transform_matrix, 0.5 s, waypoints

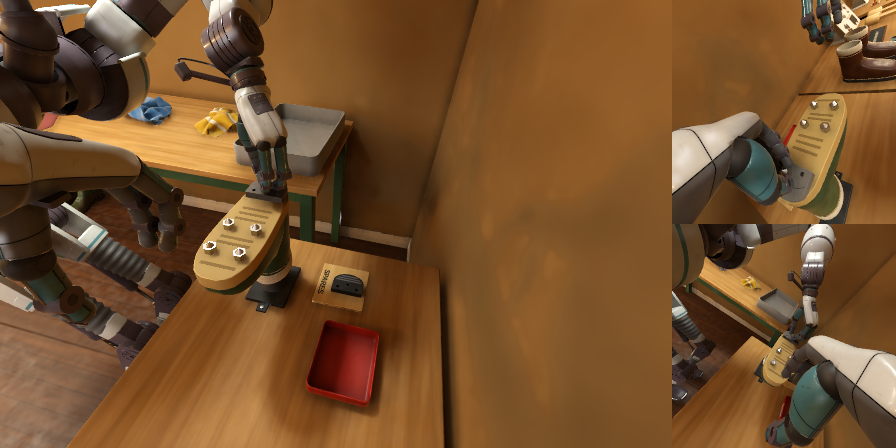R 484 -375 395, 0 0 -100, 17 99 0, 76, tips 21 10 154, 30 106 155, 6 106 154. L 542 -47 301, 0 1 -100, -67 74 1, 9, tips 22 -44 152, 33 -73 153, 8 -74 153. Camera 699 -571 632, -2 77 -64, 100 6 5
right matrix: -0.985 0.170 -0.003 0.484 0.170 0.985 -0.003 -0.375 0.002 -0.004 -1.000 0.395; gripper: 0.076; thumb: 0.021 0.010 0.154; index: 0.030 0.106 0.155; middle: 0.006 0.106 0.154
left matrix: -0.738 -0.675 -0.001 0.542 -0.675 0.738 0.009 -0.047 -0.005 0.008 -1.000 0.301; gripper: 0.009; thumb: 0.022 -0.044 0.152; index: 0.033 -0.073 0.153; middle: 0.008 -0.074 0.153

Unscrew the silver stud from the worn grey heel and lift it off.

right matrix: -0.985 0.170 -0.003 0.485 0.170 0.985 -0.003 -0.375 0.002 -0.003 -1.000 0.395; thumb: 0.022 0.010 0.154
left matrix: -0.016 -1.000 0.005 0.544 -1.000 0.016 0.008 -0.049 -0.008 -0.005 -1.000 0.300; gripper: 0.000; thumb: 0.025 -0.056 0.149; index: 0.032 -0.071 0.152; middle: 0.008 -0.069 0.151
